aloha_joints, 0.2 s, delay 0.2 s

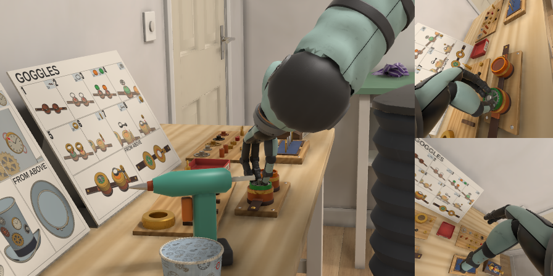R joints 123 43 -92 116 -124 89 -105, 405 2 406, 0 0 -100, 100 0 0, 81, tips 13 -10 103, 18 89 104, 3 90 105. L joints 13 53 -50 126 34 -70 65, 333 174 59, 0 0 -100, -92 39 0, 16, tips 13 -26 104, 19 -55 105, 5 -54 105. Torso joints 362. Camera -214 1082 374, 57 -79 -22, -81 -58 -3
[0.221, 0.916, -0.869, 2.195, 0.591, -1.222, 1.136, 0.20, 0.013, -0.026, 0.104, 0.019, -0.055, 0.105, 0.005, -0.054, 0.105, 2.145, 0.752, -1.610, 2.027, -2.172, 1.552, -1.826, 1.00, 0.013, -0.010, 0.103, 0.018, 0.089, 0.104, 0.003, 0.090, 0.105, 0.362]

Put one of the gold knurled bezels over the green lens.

[0.226, 0.927, -0.859, 2.223, 0.615, -1.250, 1.147, 0.25, 0.013, -0.022, 0.105, 0.019, -0.055, 0.106, 0.005, -0.055, 0.105, 2.145, 0.752, -1.610, 2.028, -2.172, 1.552, -1.826, 1.00, 0.013, -0.010, 0.103, 0.018, 0.089, 0.104, 0.003, 0.090, 0.105, 0.362]
